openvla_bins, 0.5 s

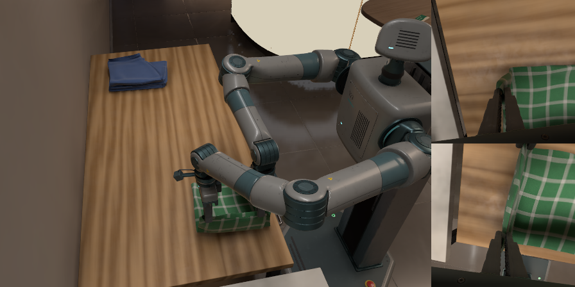R 151 230 1313, 2 79 61, -20 -60 77, 8. L -25 246 1295, 2 79 61, -20 -60 78, 8. Base. Camera 1972, 0 -73 -68

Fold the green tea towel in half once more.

127 125 130 127 128 128 16 127 125 130 127 128 128 9 128 47 128
